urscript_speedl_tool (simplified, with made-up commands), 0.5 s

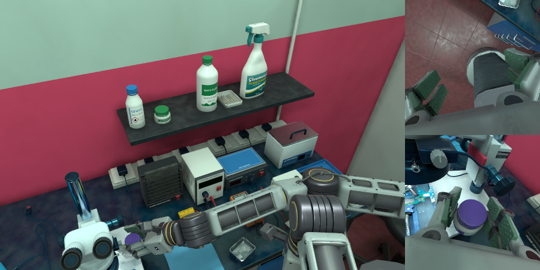R -208 787 493, -85 50 16, 18 -1 98, 52. L 192 649 308, 0 100 0, 34 0 94, 112. Camera 882, 0 62 78, 100 -1 0

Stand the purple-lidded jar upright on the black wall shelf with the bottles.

right: speedl(in_tool([0.033, 0.046, -0.195, -0.07, -0.01, 0.04]), a=5)
right: rq_move(172)
left: speedl(in_tool([0.000, 0.001, 0.000, 0.00, 0.00, 0.00]), a=5)
left: rq_move(0)
